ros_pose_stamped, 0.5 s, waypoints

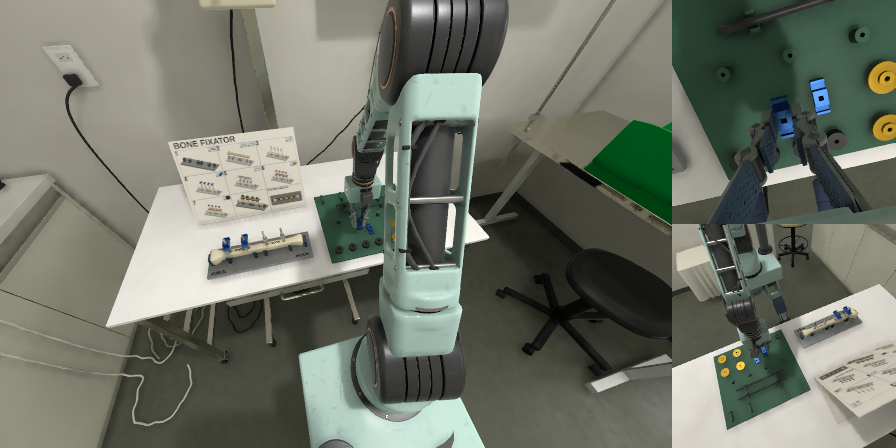R 469 -91 832, 0 -1 -100, -1 -100 1, 17. Base. Camera -5 115 1421, 62 -16 -76, -26 -97 0
pose: {position: {x: 0.4688, y: -0.0913, z: 0.8317}, orientation: {x: 1.000, y: -0.003, z: 0.001, w: 0.004}}
gripper: {position: 0.0175}
base: {forward: 0.0000, left: 0.0000, turn_left: 0.000}

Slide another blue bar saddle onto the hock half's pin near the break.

pose: {position: {x: 0.4675, y: -0.0090, z: 0.8969}, orientation: {x: 1.000, y: -0.003, z: -0.001, w: 0.004}}
gripper: {position: 0.0000}
